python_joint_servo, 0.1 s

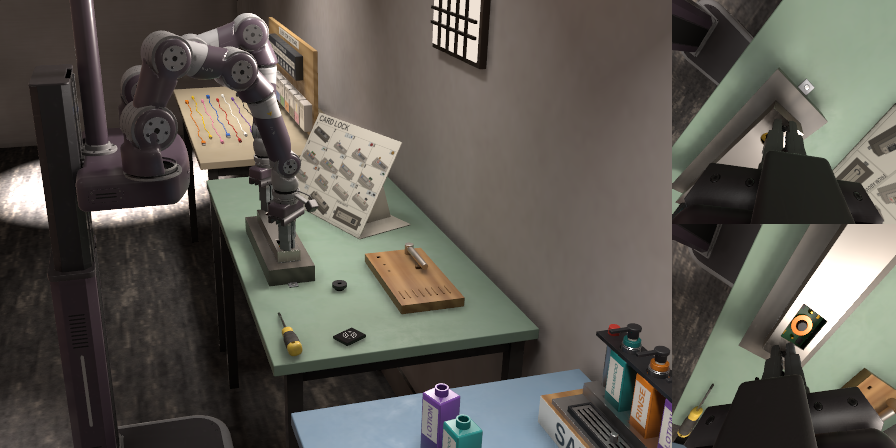R joints -16 20 74 66 6 19 -125, 384 -91 90, 1 4 -100, 70 71 3, 8. L joints 1 59 1 121 57 0 67, 383 195 92, -1 0 -100, 82 57 0, 8. Torso joints 851. Base. Camera 19 -2016 938, 23 90 -38, 97 -25 0
right.servo_j([-0.273, 0.346, 1.298, 1.156, 0.102, 0.324, -2.185])
right.gripper.move(0.008)
left.servo_j([0.015, 1.026, 0.016, 2.106, 0.996, -0.004, 1.168])
left.gripper.move(0.008)
torso.move(0.851)
base.move(0.000, 0.000, 0.000)

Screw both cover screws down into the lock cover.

right.servo_j([-0.273, 0.367, 1.258, 1.193, 0.102, 0.305, -1.660])
right.gripper.move(0.007)
left.servo_j([0.020, 1.042, -0.010, 2.115, 0.730, 0.003, 0.899])
left.gripper.move(0.007)
